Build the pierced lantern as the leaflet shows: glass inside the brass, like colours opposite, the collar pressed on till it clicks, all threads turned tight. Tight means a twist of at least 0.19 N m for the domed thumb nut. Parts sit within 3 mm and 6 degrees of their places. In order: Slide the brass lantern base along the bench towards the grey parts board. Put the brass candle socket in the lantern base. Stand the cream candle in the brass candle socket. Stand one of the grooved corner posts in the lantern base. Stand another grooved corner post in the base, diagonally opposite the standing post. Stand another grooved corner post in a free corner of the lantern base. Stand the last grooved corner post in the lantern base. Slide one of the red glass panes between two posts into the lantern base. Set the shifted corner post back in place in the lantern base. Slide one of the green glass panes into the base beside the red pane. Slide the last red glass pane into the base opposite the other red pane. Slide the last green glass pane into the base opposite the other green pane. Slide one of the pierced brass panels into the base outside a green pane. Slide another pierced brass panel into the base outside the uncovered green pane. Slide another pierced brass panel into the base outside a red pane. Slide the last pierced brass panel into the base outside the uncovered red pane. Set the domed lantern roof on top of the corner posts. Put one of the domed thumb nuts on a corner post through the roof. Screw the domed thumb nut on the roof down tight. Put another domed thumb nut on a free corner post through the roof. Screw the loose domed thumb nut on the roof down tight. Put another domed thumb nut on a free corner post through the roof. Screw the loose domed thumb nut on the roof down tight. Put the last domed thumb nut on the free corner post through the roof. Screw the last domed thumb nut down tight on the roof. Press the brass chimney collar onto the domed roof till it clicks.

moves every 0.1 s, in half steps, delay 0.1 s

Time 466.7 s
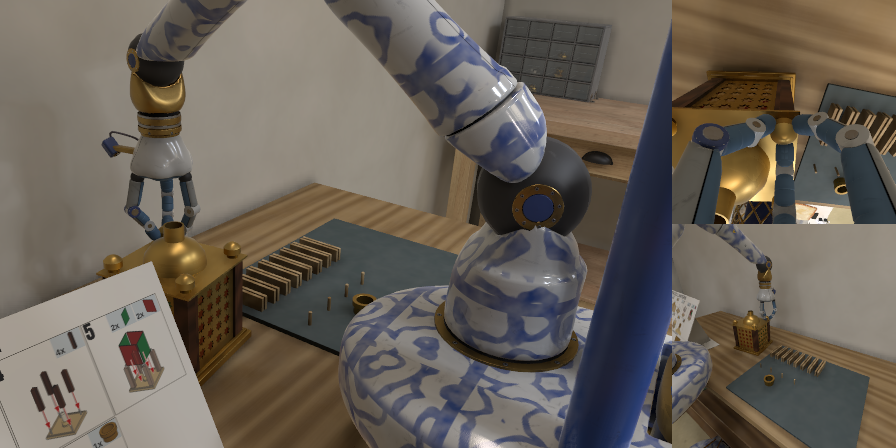C523 R438596457500600499585500553018t500483647i515509646m486509646e491493410

R499496498500576500500t500515493i482490490m517485488
R500496500500576500500t500517491i480489488m518484486
R500496500502576499500m518483486
R500496500502576499500
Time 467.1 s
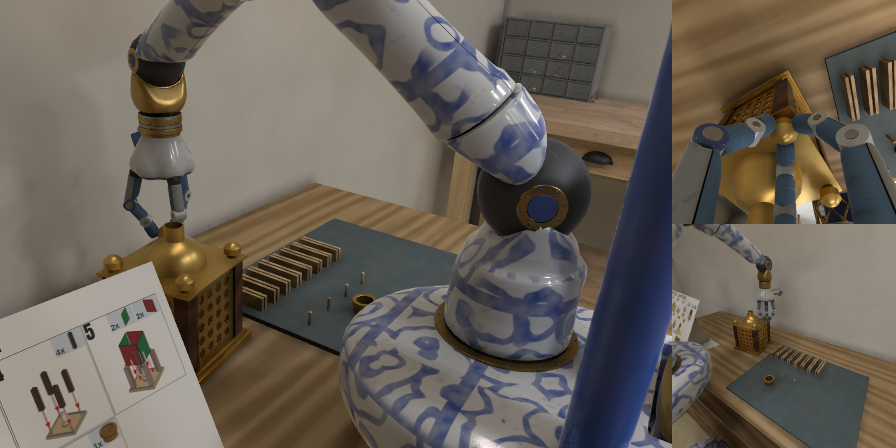C523 R438596457499600500600501499018t500483647i516507646m487510646e489495406

R500496500500572500500i478491488m517482487
R500500500500490500500
Ri476494487m515480487
hold
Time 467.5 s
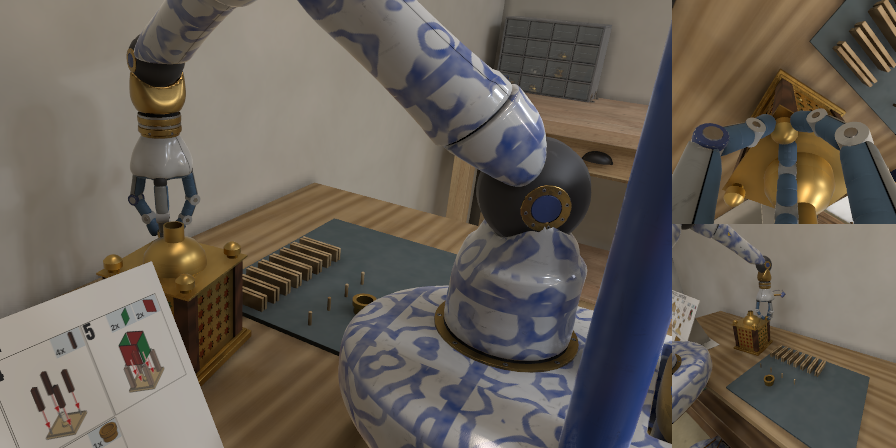C523 R438596457500600500598500481018t500483646i516507646m487510646e488495406

hold
hold
R500498500500518500500
R502496499500534500500
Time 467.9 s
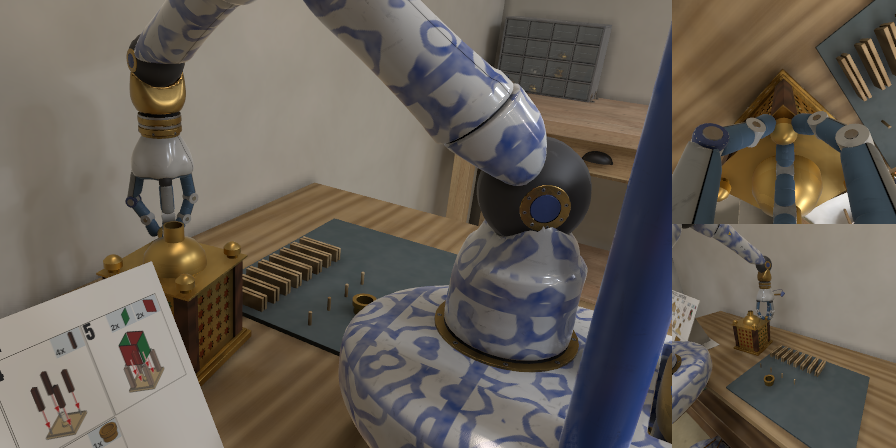C523 R438596457500600500598500482018t500483646i515508646m486509646e488496406

R502496499500542500500
R500494500500540500500m515480486
R500494500500524500500i477495488m515479486
hold
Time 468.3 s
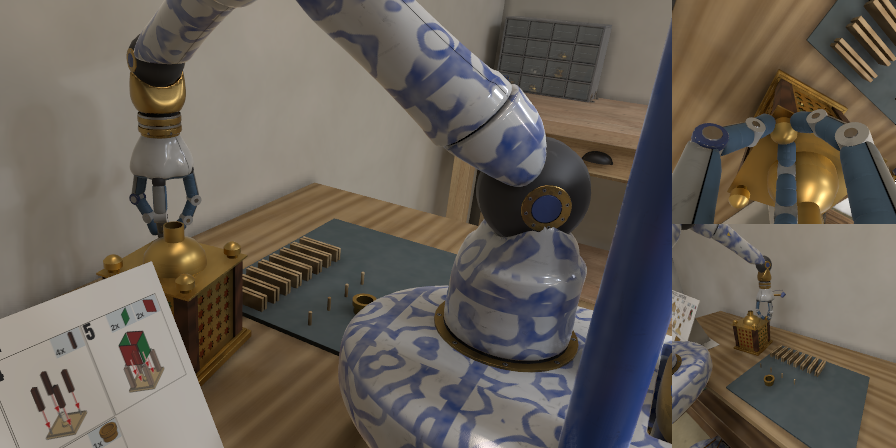C523 R438596457500600500590500456019t500482646i516506646m487511646e487497404

hold
R502494499500512500500i476497488m514477486
R502494499500522500500
R499494498500524500500
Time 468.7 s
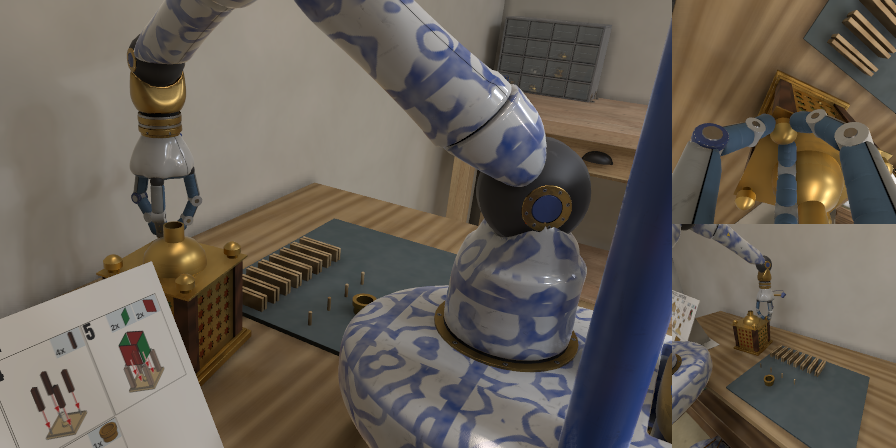C523 R438596457500600500587500451018t500482647i516505646m487511646e487497403

R499494498500522500500i477499489m514475486
R499496498500516500500
hold
hold
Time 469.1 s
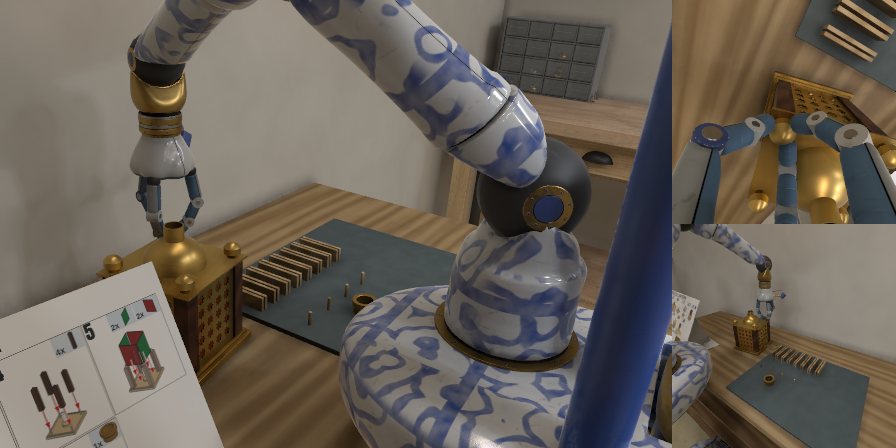C523 R438596457500600500580500440018t500482647i514507646m488511646e486497403

R500500500500500500500
hold
Ri481494489m513475485
hold
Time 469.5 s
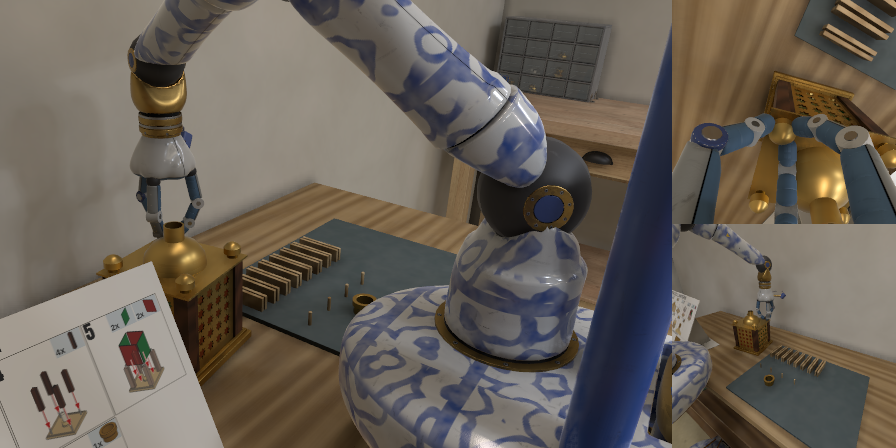C523 R438596457500600500580500441018t500482647i513510646m488511646e486497403

R500500500500500500500
hold
Ri482494490m513475486
hold
Ri483494491m514477486
Rt500509496i492497496m508491494
Rt500499500i499500500m500500501
Ri500501500m499500500
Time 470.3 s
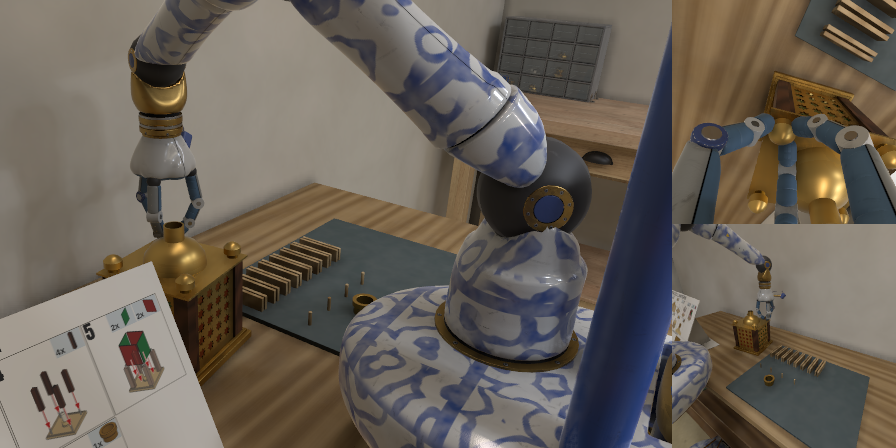C523 R438596457500600500581500441019t500481647i513509646m488512646e487497403

Rt500498500i501501500m498499500
Ri501501499m498499499
Rt500497500i502502500m497500500
Rt500492500i509504500m490503500
Rt500487500i514506501m484505500
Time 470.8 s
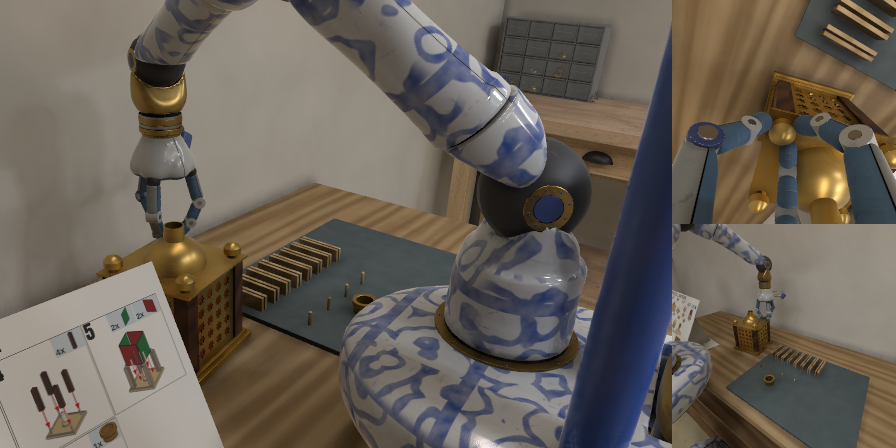C523 R438596457500600500580500441026t500477647i516511646m484513646e486497403

Ri513506500
Ri508504500
Ri504502500
hold
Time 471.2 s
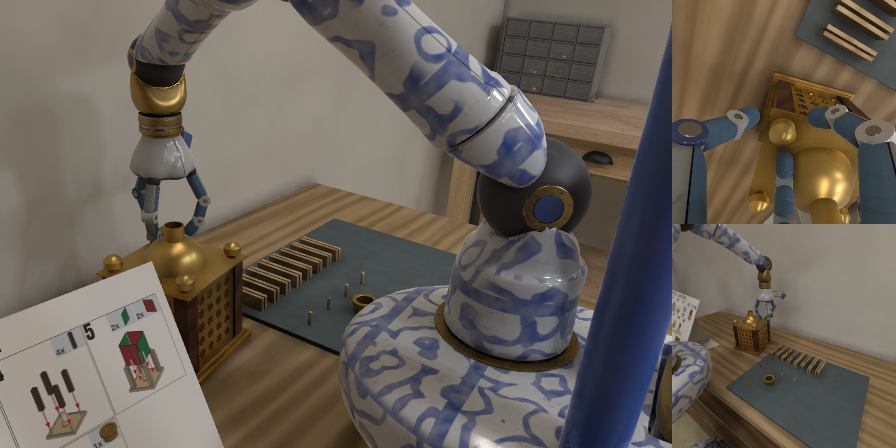C523 R438596457500600500580500441053t500466647i529518646m470518646e486497403

R500486500
R499464498500502500500
R502438499
R506418501500500500500
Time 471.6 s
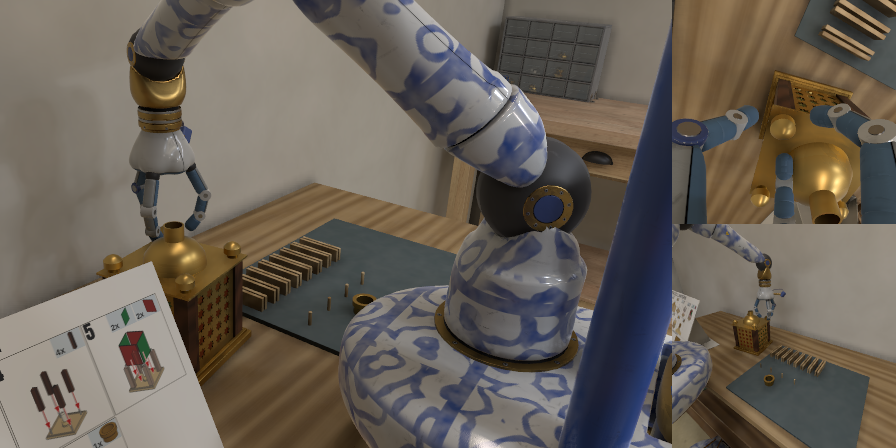C523 R438591457500600500580500440054t500465647i530518646m469518646e489494402

R525416506500492500500
R552426510500480500500
R577462513499472498500
R594508514499468498500
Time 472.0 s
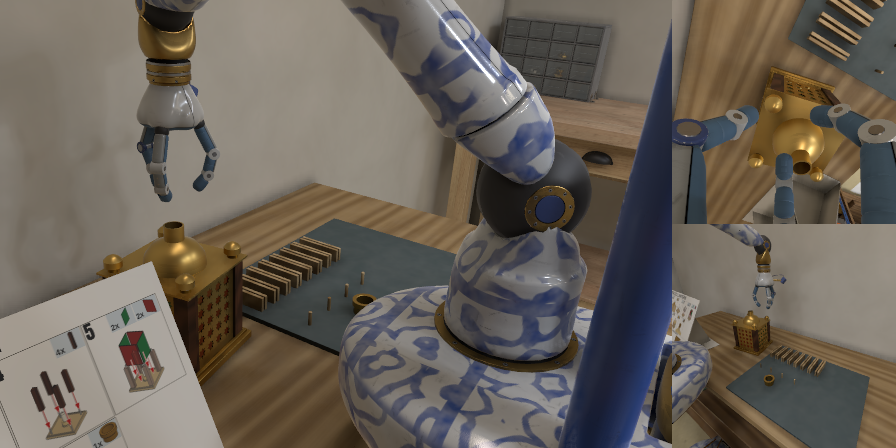C523 R445575458499600500585501448054t500465647i530518646m469518646e499485401

R597542515499466498500
R594554514499466498500
R594558514500466500500
R594560514502466499500
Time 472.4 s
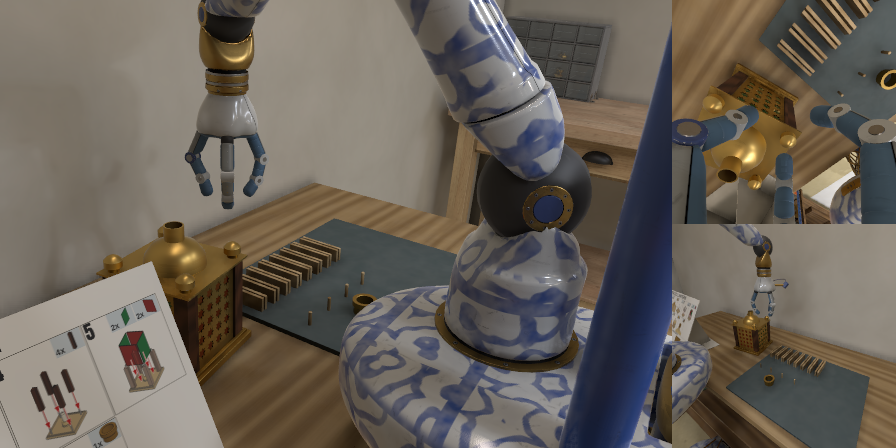C523 R463582461499600499595500467054t500465647i530518646m469518646e505480404

R594560514502466499500
R592558516499468498500
R592558516499468498500
R591560514500466500500
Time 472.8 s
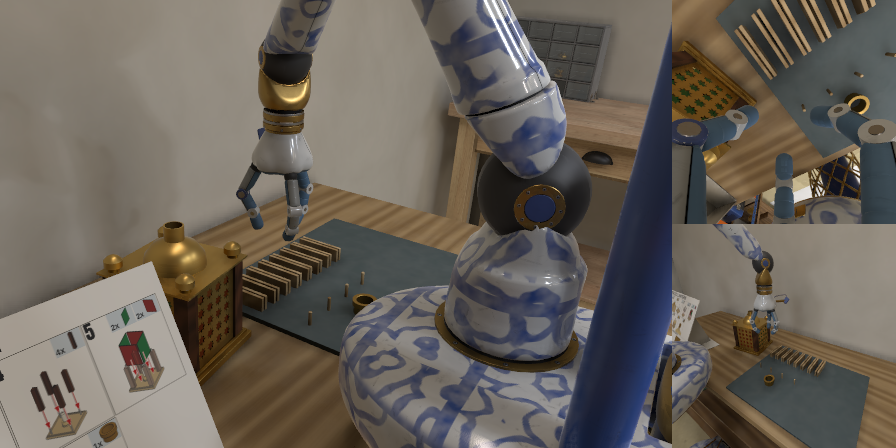C523 R486597465500600499600500494054t500465647i530518646m469518646e511479412

R591560514500466500500
R594560514500468500500
R588556514500468500500
R577550513500472500500
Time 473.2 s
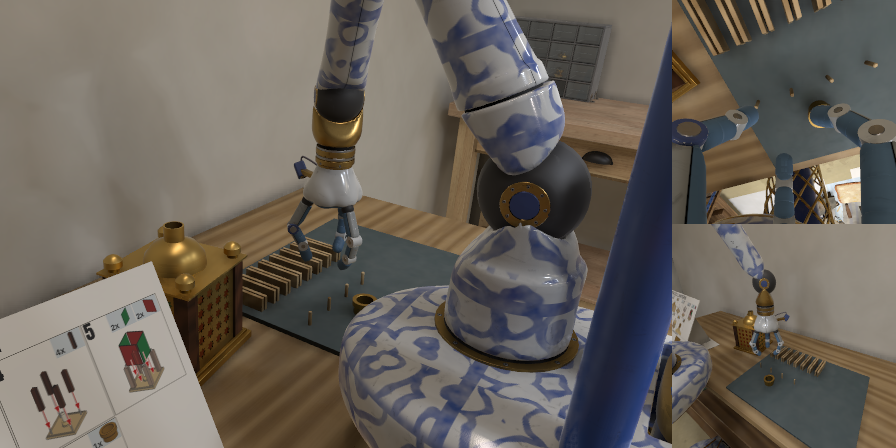C523 R505610468500600500598501519054t500465647i530518646m469518646e515480425

R559540509500478500500
R541532506500486500500
R521520504502492499500
R507508502
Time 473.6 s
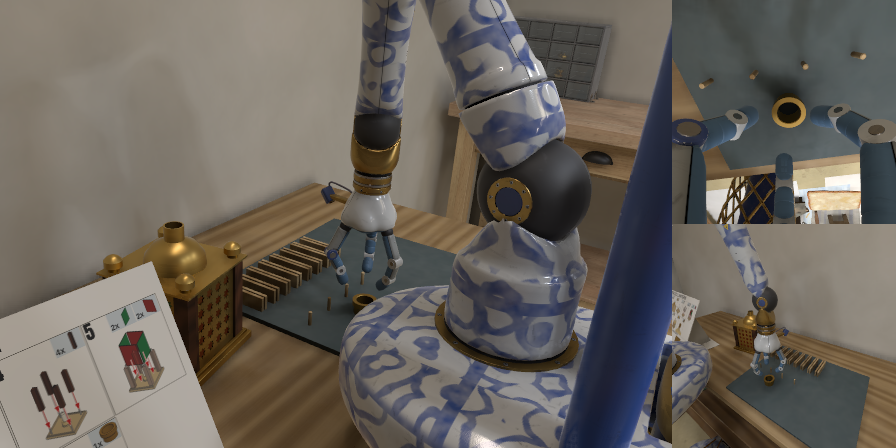C523 R517618470500600499595501532054t500465647i530518646m469518646e518483434

hold
hold
R499512498
R499524498
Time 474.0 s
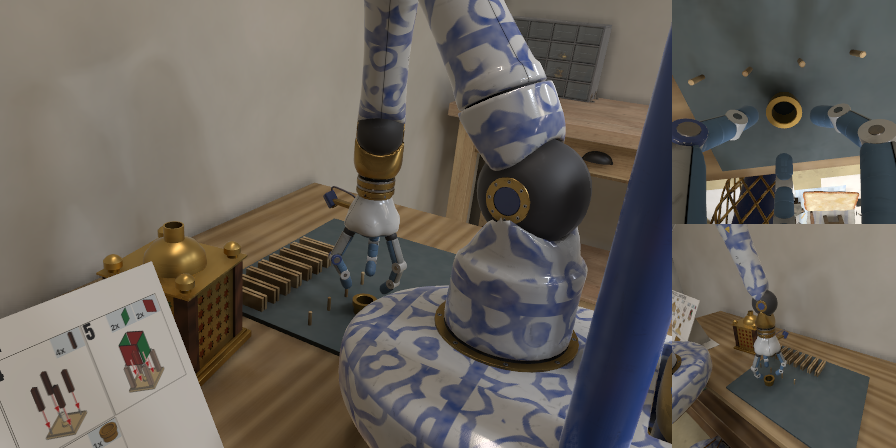C523 R517619470500600500594500533054t500465647i530518646m469518646e518484435

R498534501498500501500
R498538501
R500534500
R500524500
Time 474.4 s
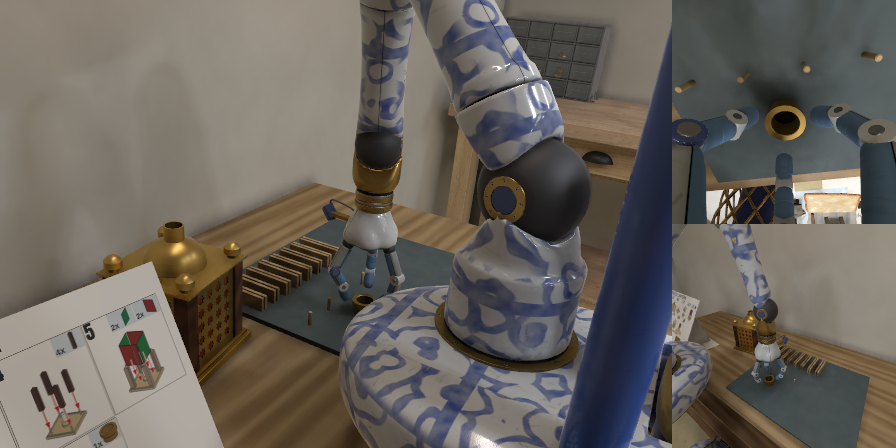C523 R517626470500600499594500533054t500465647i530518646m469518646e517488441

R500512500
hold
hold
hold
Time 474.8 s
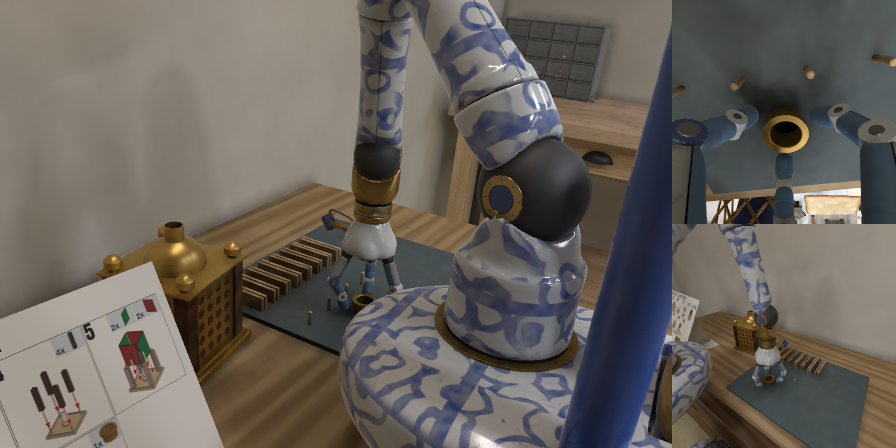C523 R517629470500600499594501533054t500465647i530518646m469518646e518489443

Rt500506499i496497500m503498500
hold
Rt500505500i496498500m503498500
Rt500504500i496498500m503498500
Rt500504500i496498500m503498500
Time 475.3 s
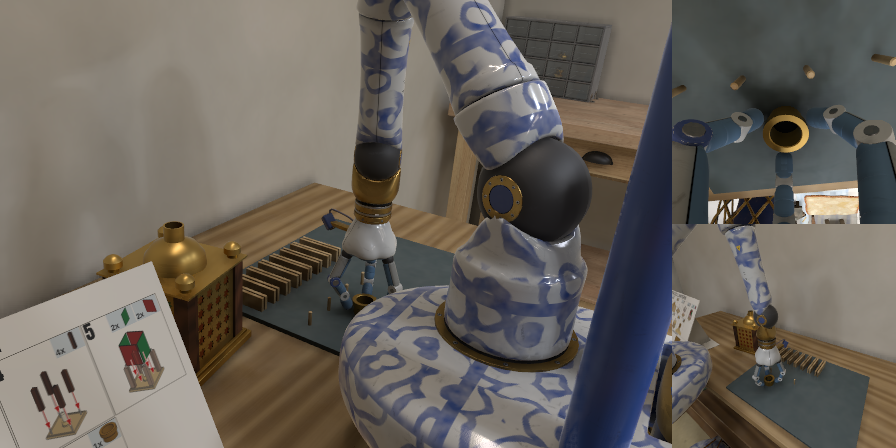C523 R517629470500600499594501533045t500471646i526515646m472516646e518489443

Rt500505500i496498500m503498500
Rt500504500i501500500m503498500
Rt500499500i501500500m503498501
Rt500501500i499499500m499500501
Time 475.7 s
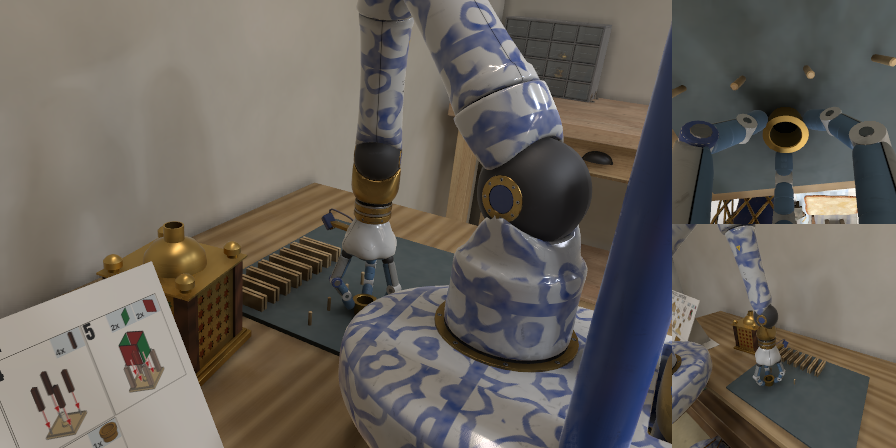C523 R517629470500600499594501533039t500475647i524515647m475514646e518489443

Rt500506498i491495497m506497498
Rt500510496i487493495m510494495
Rt500508497i490494496
Rt500509497i489493496m511494496
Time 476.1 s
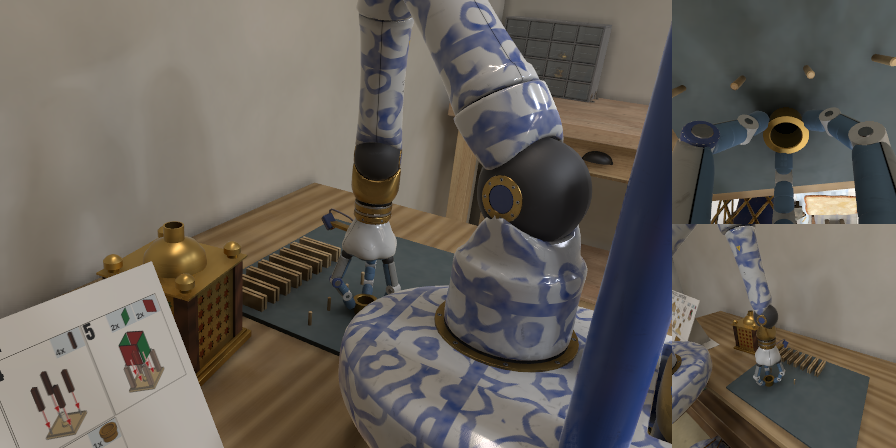C523 R517629470500600499594501533036t500476646i523514646m476513646e518489443

Rt500510496i487491494m513493495
Rt500511496
Ri486491494
hold
R500488500t500512495i485491493m514492494
R500470500
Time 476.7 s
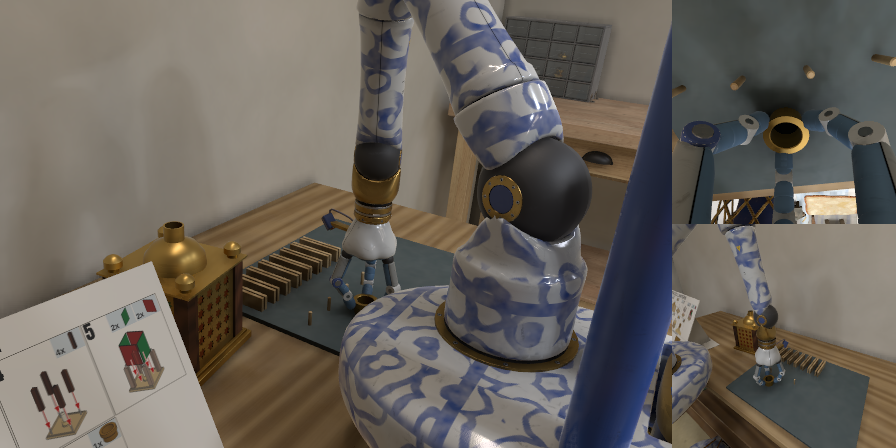C523 R517628470500600499594501533036t500476646i523514646m476513646e518489442

R499446498i485490493m515492494
R497424500i484490493
R489408496t500513494i483489492m516491492
R478400489t500515494i482488491m518490492
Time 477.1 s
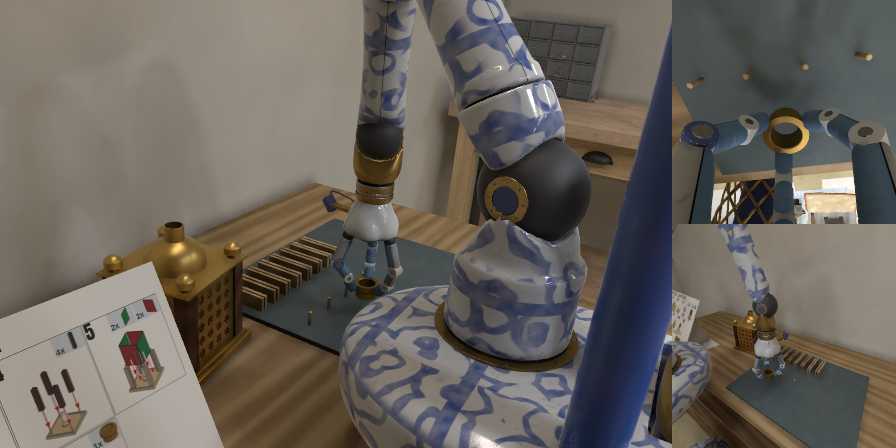C523 R516616470499600500594501533035t500476646i523514646m477513646e519480429

R461402483
R441412475
R425428468
R415444461
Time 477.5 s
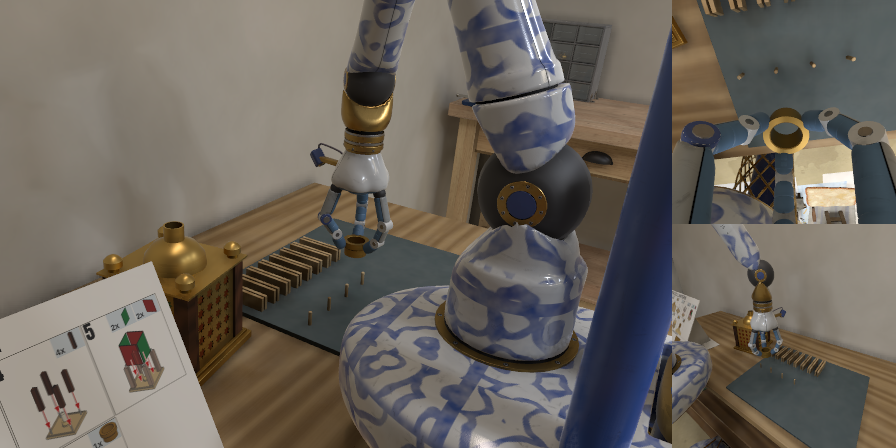C523 R506596466499600500594501533035t500477646i523514646m477513646e525472413

R408456459
R405462459500500500500
R404466457
R405466456
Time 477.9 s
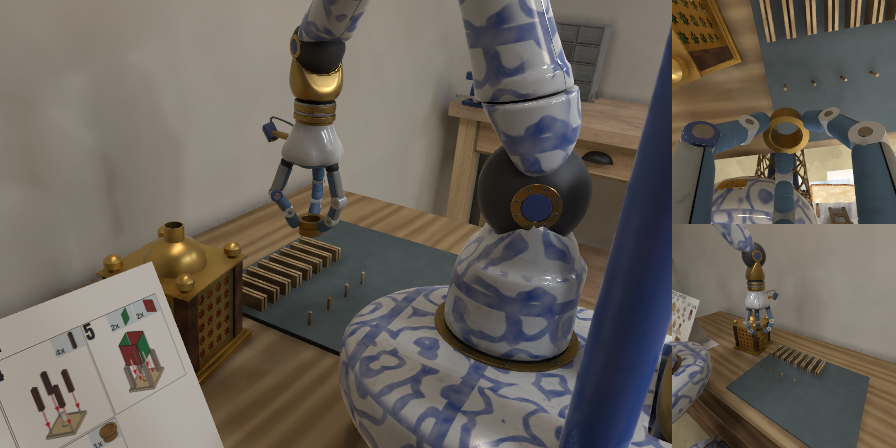C523 R487587457500600500594500533035t500477646i523514646m477513646e523472406

R405466456
R405464459
R404466457500500500500
R404466457
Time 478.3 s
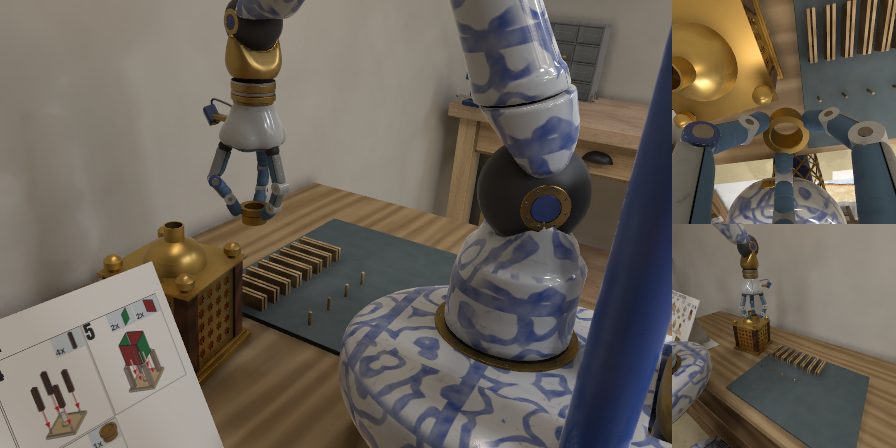C523 R469580448500600500594500533035t500477646i523514646m477513646e519473403

R411468459
R419472463
R440488474
R469512487
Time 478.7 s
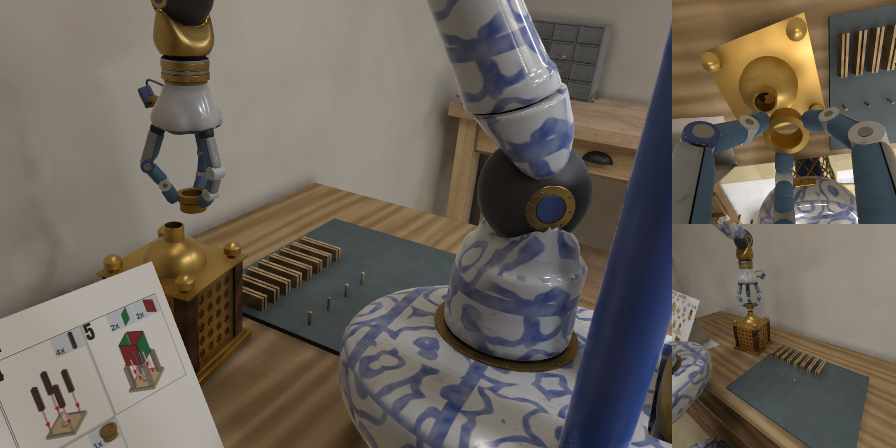C523 R448573438501600500594500533035t500477646i523514646m477513646e510477399

R489520496
R500512500
hold
hold
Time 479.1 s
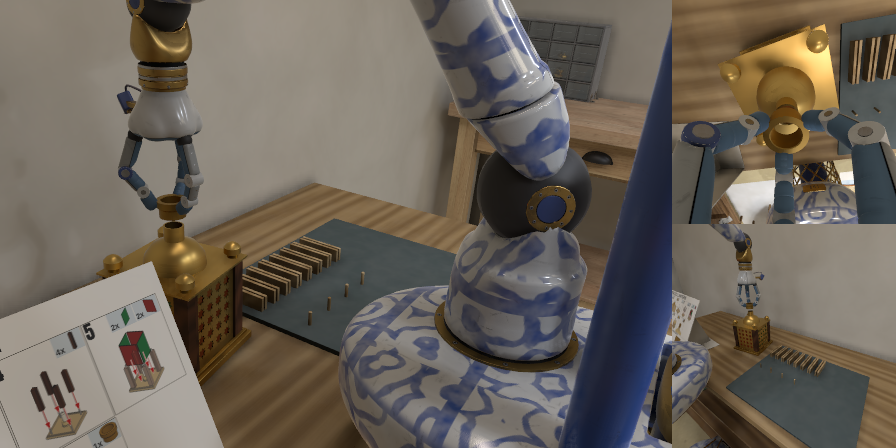C523 R446576437500600500594500533035t500477646i523514646m477513646e508478399

hold
R500502500t500525487i469482480m530483482
R498506501t500538474i456474461m543475463
R498508501501500502500t500541470i453473454m546474457
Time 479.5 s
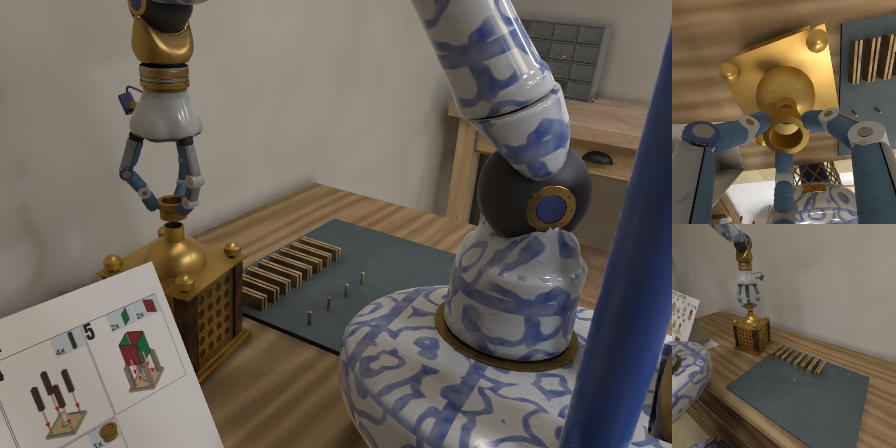C523 R446577437500600500594500533034t500478646i522514646m477513646e508479399

R500510503i454472454m546474456
R501510502
R500510500
R500510500m547473456
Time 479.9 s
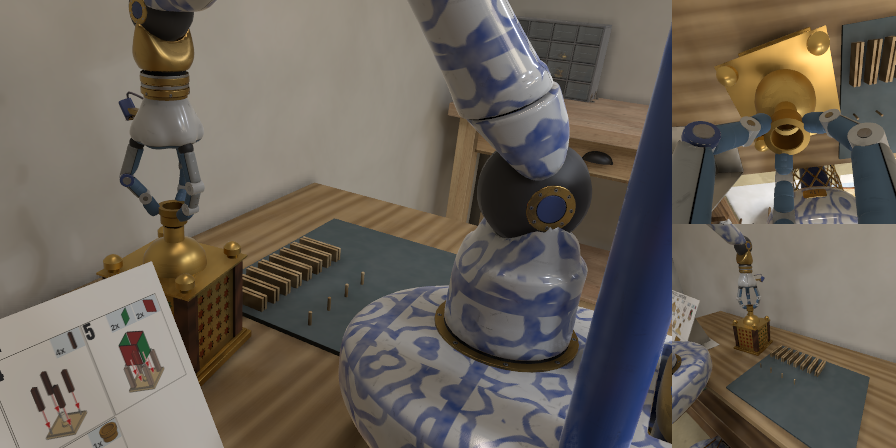C523 R445579438499600500594500533033t500479645i521515645m477513645e507479399

R500510500
R500510500
R500510500
R502510499
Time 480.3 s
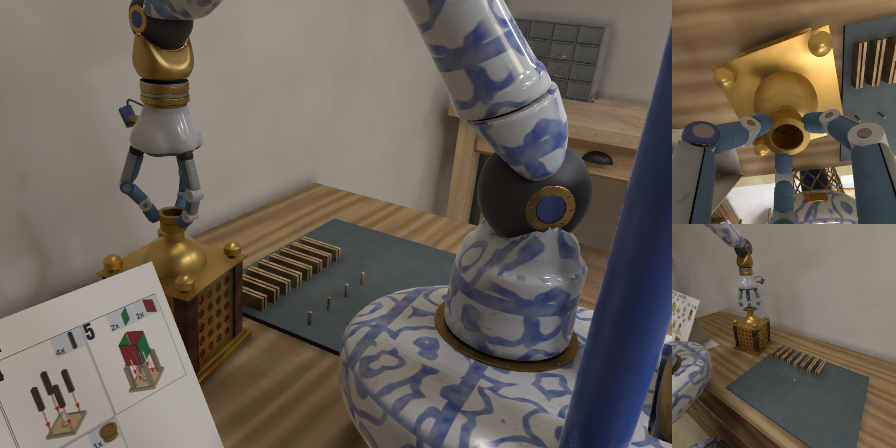C523 R445581438499600500594500533033t500479645i521515645m477513645e506480399

R500510500
R500506500
hold
hold
